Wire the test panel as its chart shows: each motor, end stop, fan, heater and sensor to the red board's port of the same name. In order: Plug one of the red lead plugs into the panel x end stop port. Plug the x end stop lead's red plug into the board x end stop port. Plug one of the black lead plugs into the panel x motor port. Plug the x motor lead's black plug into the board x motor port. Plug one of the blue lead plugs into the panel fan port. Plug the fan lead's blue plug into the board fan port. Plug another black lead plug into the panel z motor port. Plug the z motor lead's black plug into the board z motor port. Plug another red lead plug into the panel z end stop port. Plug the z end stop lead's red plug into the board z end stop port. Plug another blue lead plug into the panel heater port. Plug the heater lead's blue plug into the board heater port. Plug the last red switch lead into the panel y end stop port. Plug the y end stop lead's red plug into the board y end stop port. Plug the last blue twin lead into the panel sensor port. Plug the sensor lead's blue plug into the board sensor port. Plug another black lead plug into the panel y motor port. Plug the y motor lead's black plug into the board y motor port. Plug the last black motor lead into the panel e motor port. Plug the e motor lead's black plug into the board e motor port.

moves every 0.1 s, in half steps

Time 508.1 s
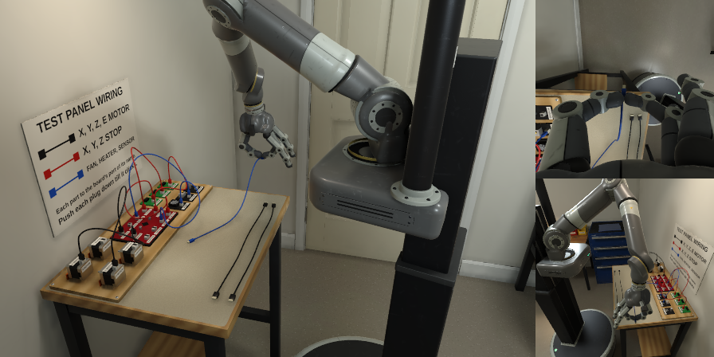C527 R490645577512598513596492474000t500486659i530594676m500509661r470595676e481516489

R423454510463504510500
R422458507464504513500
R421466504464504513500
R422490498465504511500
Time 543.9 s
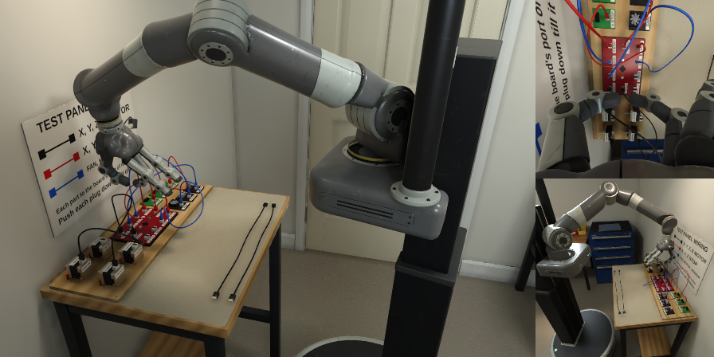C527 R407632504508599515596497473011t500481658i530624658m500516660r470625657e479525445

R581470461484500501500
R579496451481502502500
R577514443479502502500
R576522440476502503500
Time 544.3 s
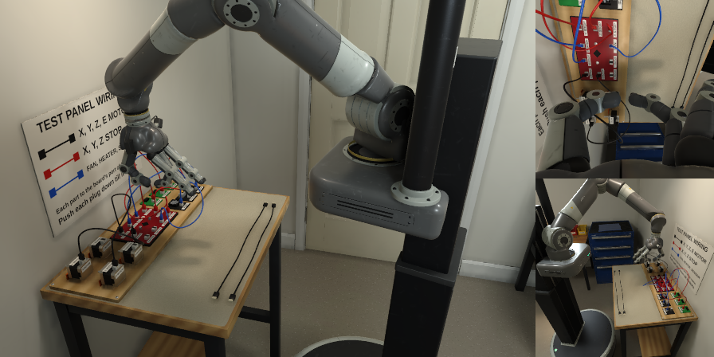C527 R422629495505600503596496473011t500481658i530624658m500516660r470625657e490510443

R576524440476502503500
R576524440478502504500
R576524440478500504500
R571528440478500504500
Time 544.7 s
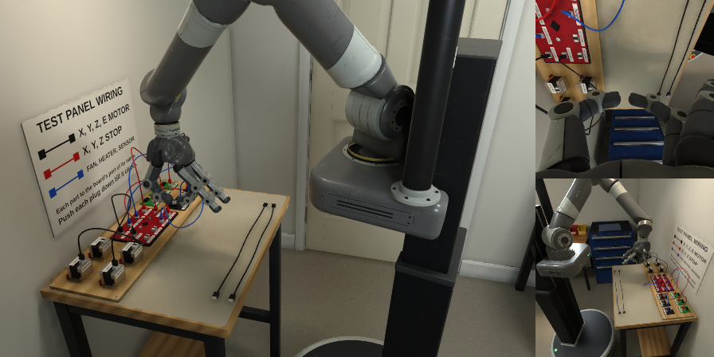C527 R441635479501599485596495473011t500481658i530624658m500516660r470625657e499501446

R565536439476502503500
R555546436478502504500
R547554434480500503500
R546558433480500503500e475518510
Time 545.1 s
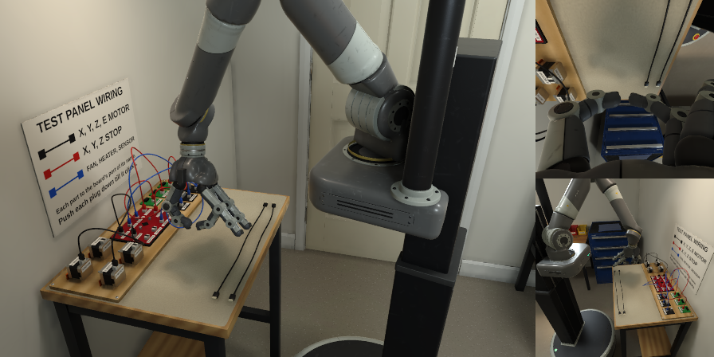C527 R452643466497596471596494472011t500481658i530624658m500516660r470625657e500499450

R543560434478502504500e467526508
R540560435478502504500
R539558437480500503500
R535550446485500503500
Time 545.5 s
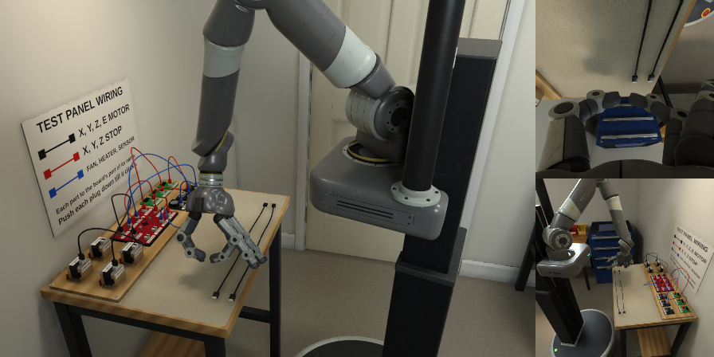C527 R462658449494589456596493473011t500481658i530624658m500516660r470625657e492505451

R526538459487500504500
R516524472489500503500
R508516484
R505508494497500501500
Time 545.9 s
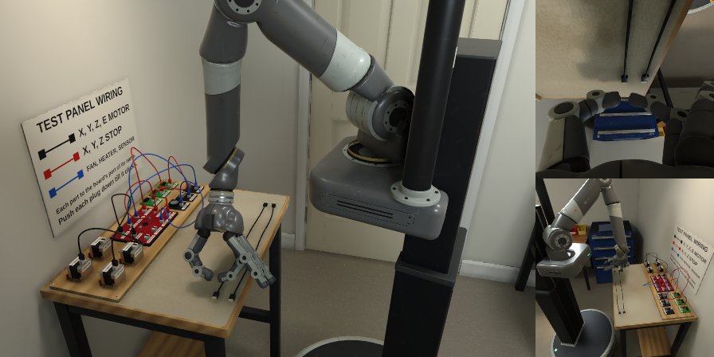C527 R466664443492586450596493473011t500481658i530624658m500516660r470625657e487510452

hold
hold
R500500500
R500504500
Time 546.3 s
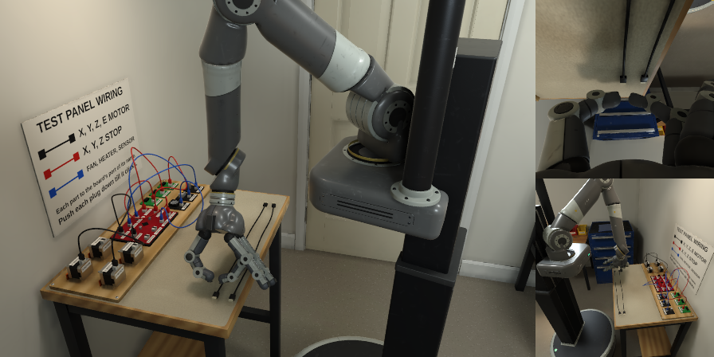C527 R466664442492586449596493473011t500481658i530624658m500516660r470625657e487511452

R500520500
R500536500
R500538500
R500528500
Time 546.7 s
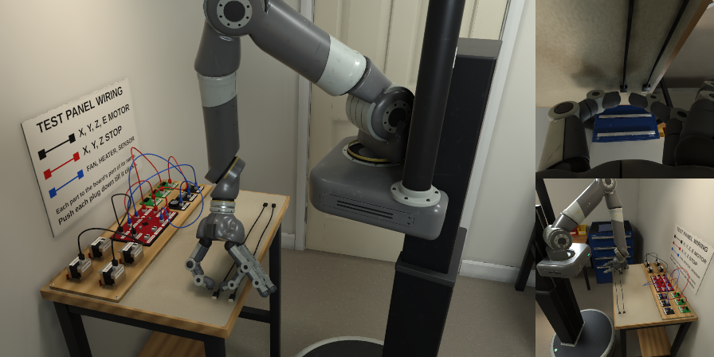C527 R466671442492586449596493473011t500481658i530624658m500516660r470625657e482516452

R502518501
R502512501
hold
hold
Rt500504501i500501499m500496500
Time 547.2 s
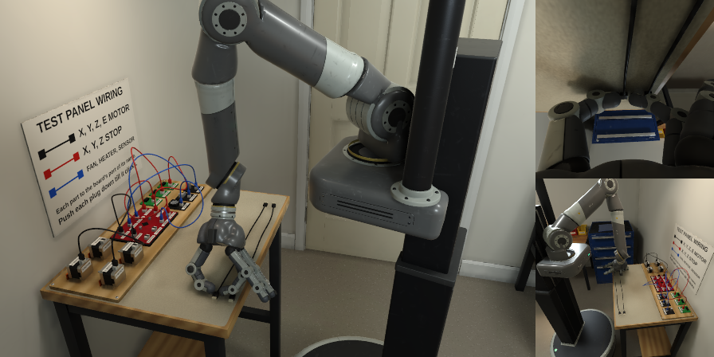C527 R466673442492586449596493473011t500482657i530624658m500516660r470625657e481519452

Rm500495500
Rm500495500
Rt500501500m500499500
Rt500501499i500501499m500497498r500498502
Ri500498502r500494505
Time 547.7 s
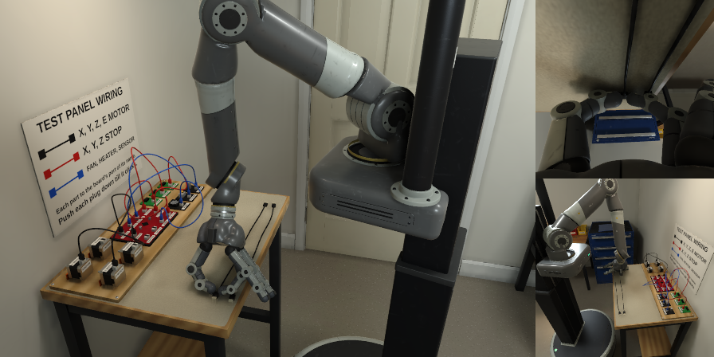C527 R466673442492586449596494473006t500484658i530623659m500513661r470624657e481519452

Rt500502499i500496503m500496498r500493506
Ri500496503r500492506
Rr500493505
Ri500501499r500493505
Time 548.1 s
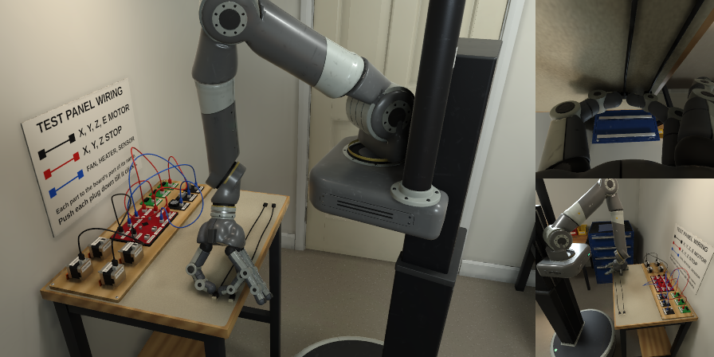C527 R466673442492586449596494473005t500484658i530614666m500513660r470615664e481519452

hold
Rt500503499m500495498r500498502
R501494498r500501500
R501486498i500505496r500502499
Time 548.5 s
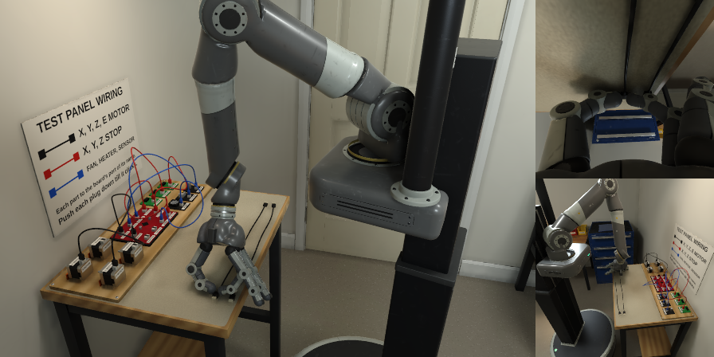C527 R466673442492586449596493473005t500484658i530613666m500512660r470612667e481518452

R500476500t500504498m500495497e515480497
R501472503t500505498i500504497m500494497e517476498
R502476501t500505497i500500499m500493496r500497502e515480501
R500484500i500498501m500492496r500495503e511486501
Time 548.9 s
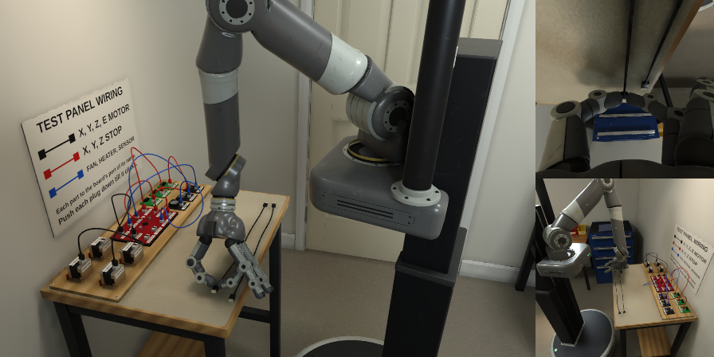C527 R466667442492586449596493473005t500484658i530615665m500512660r470613666e485514451

R500492500t500506496i500496503m500491495r500493504
Ri500492505r500492505
Ri500492505r500492505
Rt500506497i500493504r500492505
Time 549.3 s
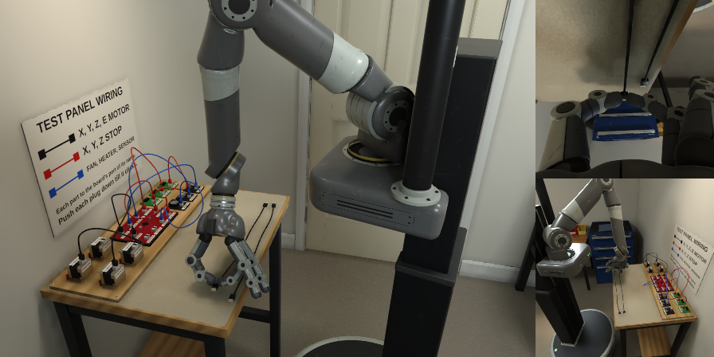C527 R466666442492586449596493473005t500484658i530607670m500512660r470604672e485513451

R497496501501500498500i500493504
R487474504508500497500i500493504
R476448508516498495500
R466426509524498492500t500507496i500496502m500490495
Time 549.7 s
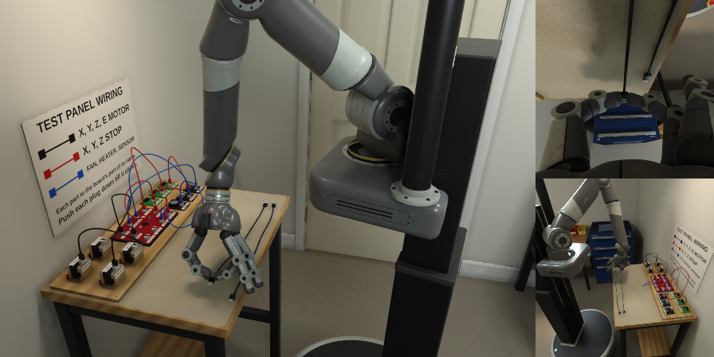C527 R464661443494589454596493473005t500484658i530600674m500512660r470599675e491507450

R458414512529498492500t500508495i500497501m500487493e586440463
R455410513530496491500t500510494m500485491e583452457
R454408515531496489500i500497501m500484490e572466456
R449410516532498490500t500511493m500483490r500500499
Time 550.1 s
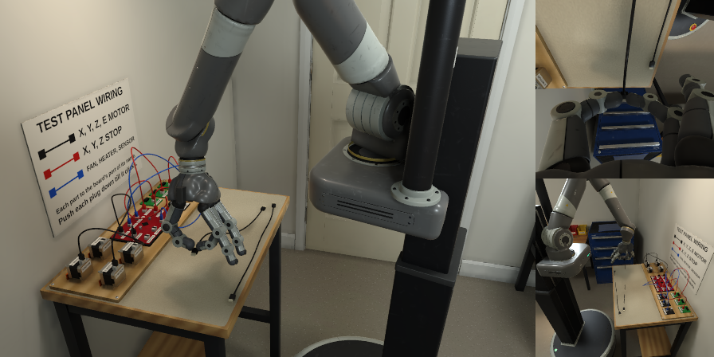C527 R456644446500596471596492474005t500484658i530597675m500512660r470599675e508496442

R443414518534498491500t500512493i500499500m500482490r500501499
R432428523533498492500m500482489r500500499
R420446529530498493500t500513492m500481488r500497501
R411458533528498494500
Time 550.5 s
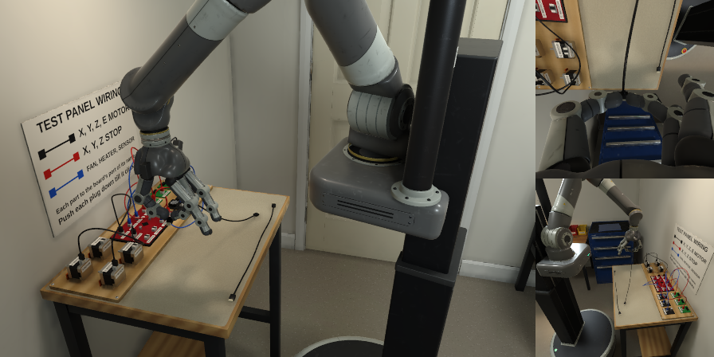C527 R440626452507600496596492473004t500484659i530595676m500512661r470598675e512498434

R407464536528498494500
R409466536527498496500
R410466535527498496500i500499501r500499501
R407466536527498496500
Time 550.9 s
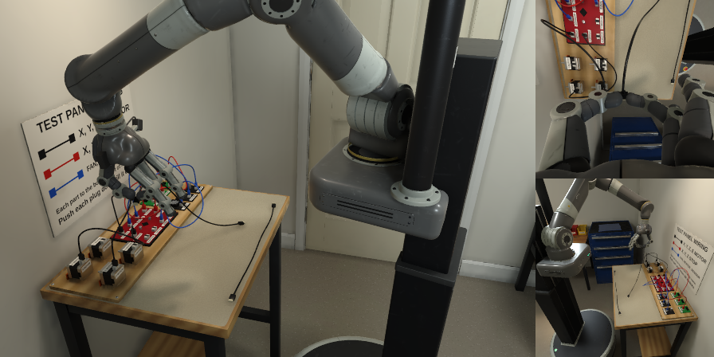C527 R421617461511598516596493473004t500484659i530596676m500512661r470596676e500509429

R407468536526498498500
R406480535526498498500
R406494535525498499500
R408522529518498500500
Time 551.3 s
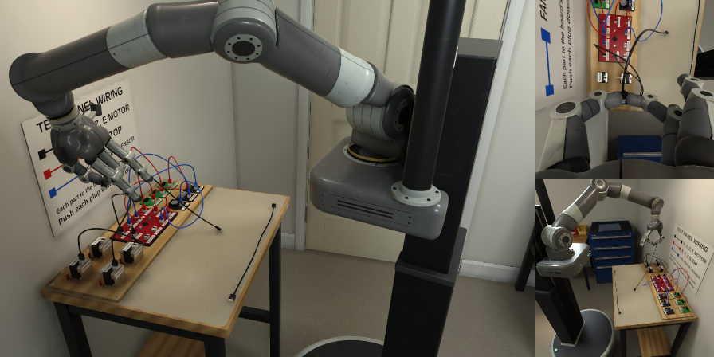C527 R400612469513593534596496473004t500484659i530595676m500512661r470595676e486525430

R417550525513498500500
R439576518509500500500
R463594510504500500500
R486602506503500499500
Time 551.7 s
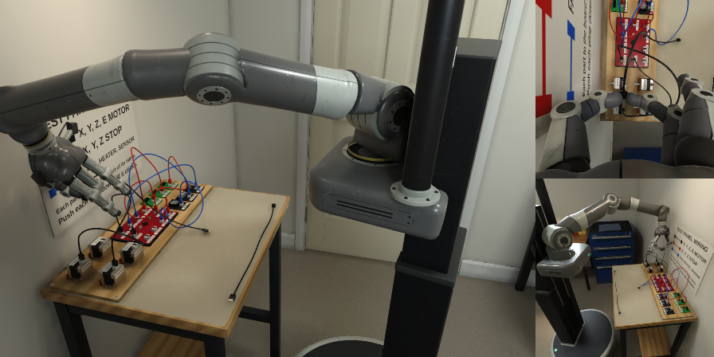C527 R387627473515590541596496473004t500484659i530595676m500512661r470595676e473545437

R503604504501500498500
R512590504500502496500
R516570504501504494500
R515546506501504494500t500512493m500481489r500499500
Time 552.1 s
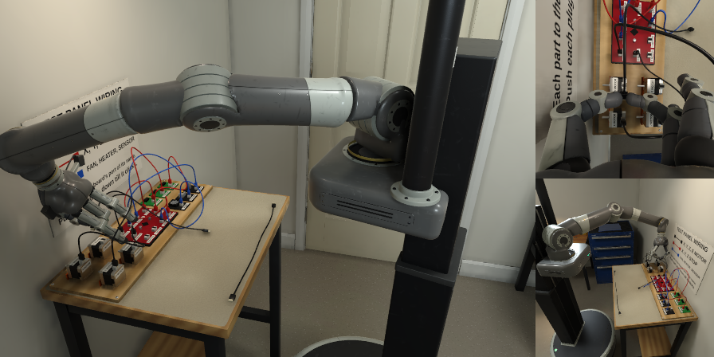C527 R388646474519589541595493471004t500484659i530595676m500512661r470595676e470557438

R512528504500504496500t500509495i500499500m500487493r500498500
R504512502t500507496m500490494
R502504501
Rr500501500
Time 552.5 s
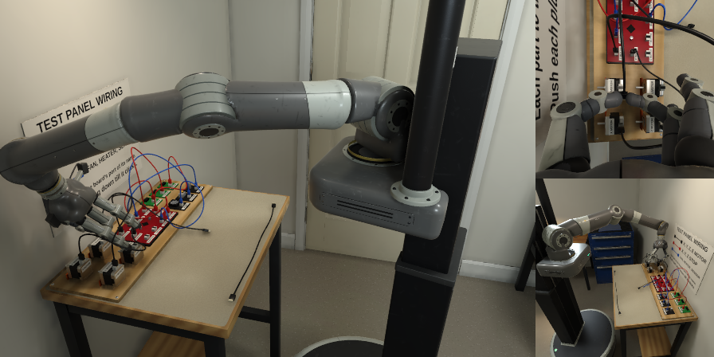C527 R390650474522589541595491469004t500484659i530593677m500512661r470593677e469559439

Ri500501500
hold
hold
hold
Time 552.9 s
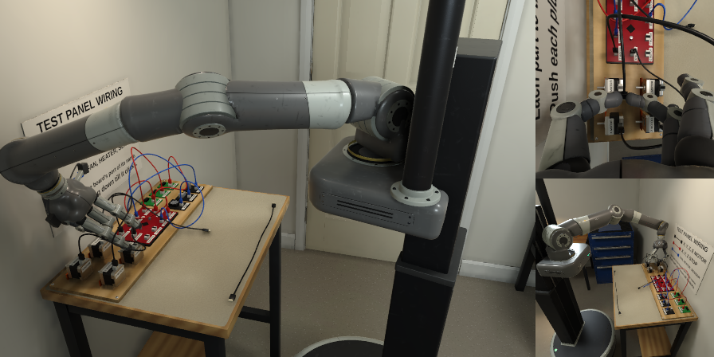C527 R390650474522589541595491469004t500484659i530595676m500512661r470594677e469559438

hold
hold
hold
hold
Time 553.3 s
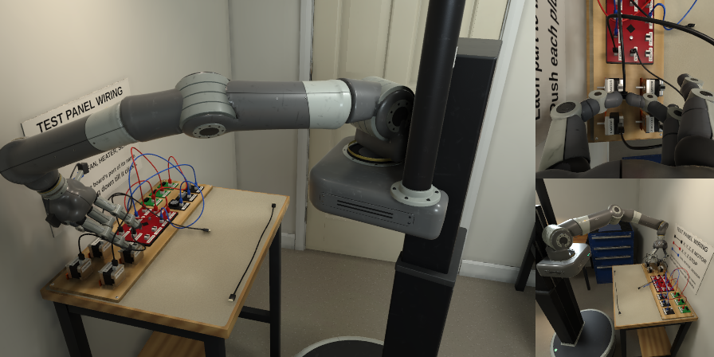C527 R390650474522589541595491469004t500484659i530595677m500512661r470594677e469559438

hold
hold
hold
hold
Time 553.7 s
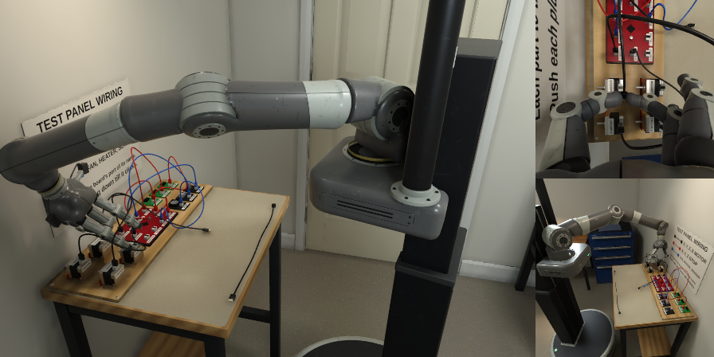C527 R390650474522589541595491469004t500484659i530595677m500512661r470594677e469559438

hold
hold
hold
hold
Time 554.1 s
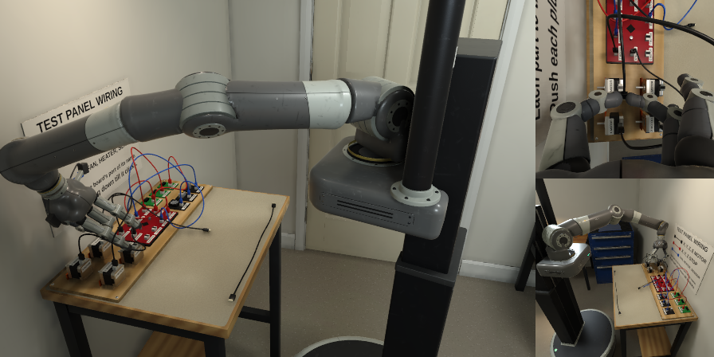C527 R390650474522589541595491469004t500484659i530595677m500512661r470594677e469559438

hold
hold
hold
hold
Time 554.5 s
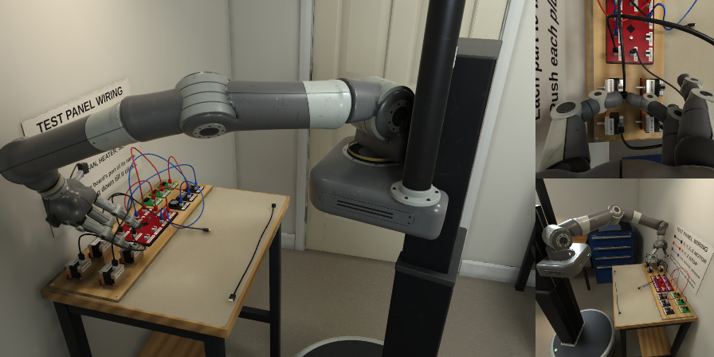C527 R390650474522589541595491469004t500484659i530595677m500512661r470594677e469559438

hold
hold
hold
R500512518504498497500
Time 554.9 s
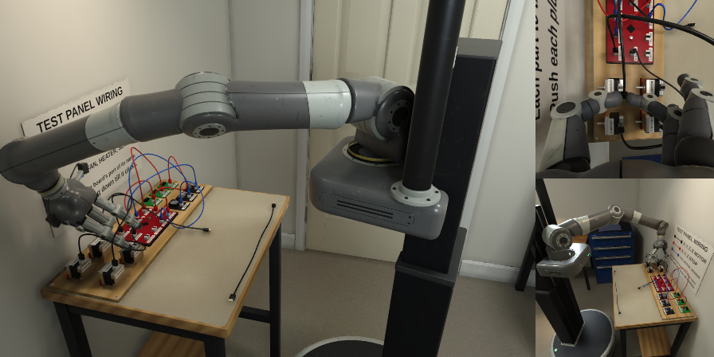C527 R390650474522589541595491469004t500484659i530595677m500512661r470594677e469559438

R501522532506496496500
R501524528m500489494
R503516513
R504510506
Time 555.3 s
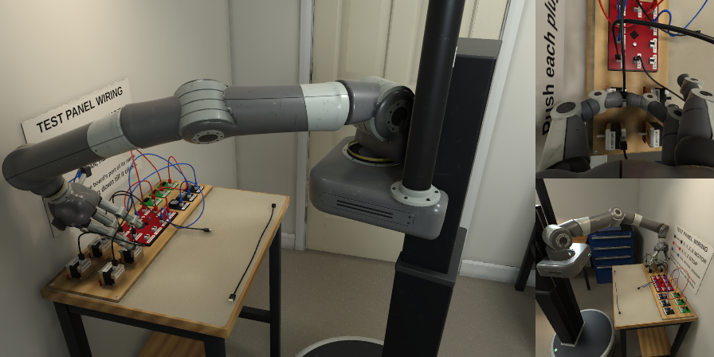C527 R390654479522587544595490470004t500484659i530595677m500512661r470594677e468563440

R501508503
R499506502
R500504500
R500502496491500504500t500508495m500488493r500501500
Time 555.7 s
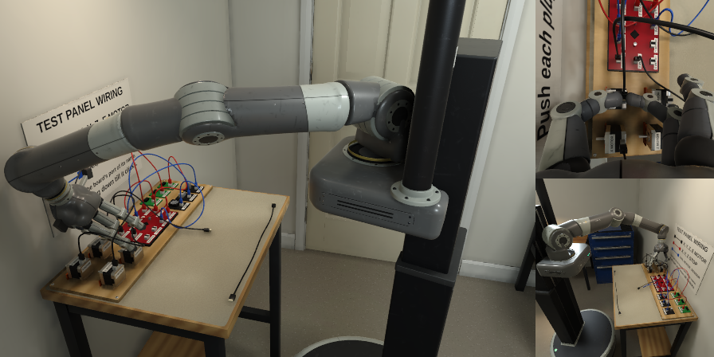C527 R390655480522587544595490471004t500484659i530595677m500512661r470594677e468563440

R499500493483500511500t500509494m500486492
R499498488479498514500t500511494m500484491
R498496486477498513500t500512493m500482489
R498498486477500515500t500513492m500481488
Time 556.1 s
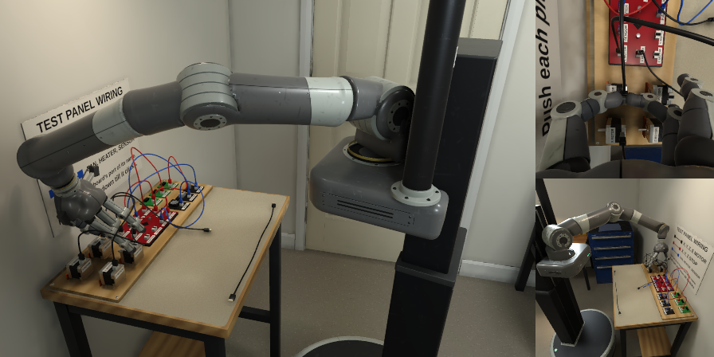C527 R390655478514594531596495472004t500484659i530595677m500512661r470595677e470554438

R500500487477500513500m500480488
R501500489486498509500m500480487
hold
hold
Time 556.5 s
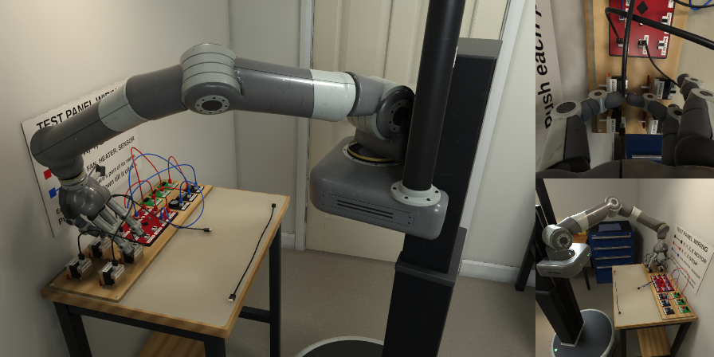C527 R390655477507597522596499473004t500484659i530595677m500512661r470595677e472547438

hold
hold
hold
hold
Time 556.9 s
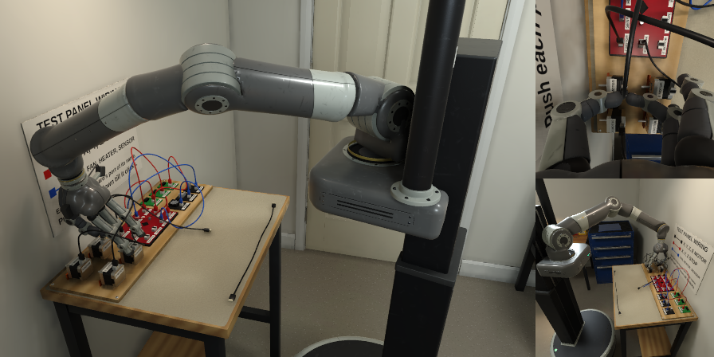C527 R390655476507597522596499473004t500484659i530595677m500512661r470595677e472547438

hold
hold
hold
hold
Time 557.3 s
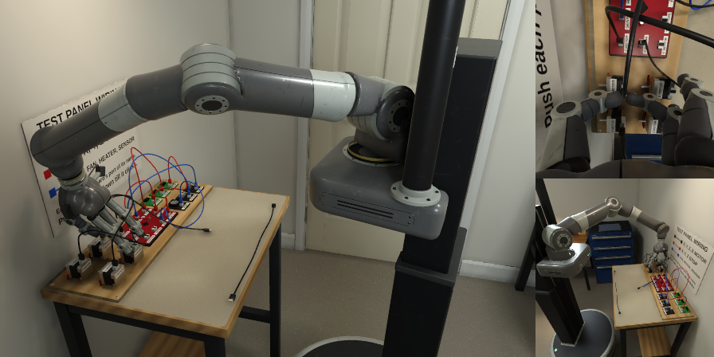C527 R390655476507597522596499473004t500484659i530595677m500512661r470595677e472547438

hold
hold
hold
R498502499t500518488i500501499m500473481r500500499
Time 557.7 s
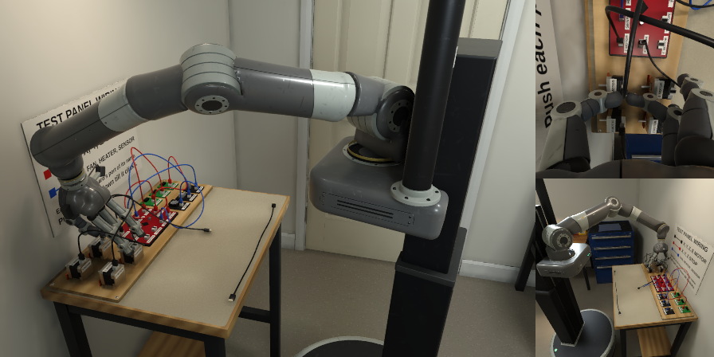C527 R390655476507597522596499473004t500484659i530595677m500512661r470595677e472547438

Rt500519487m500471479
R500504500t500520487
R500506500i500499500
R500508500
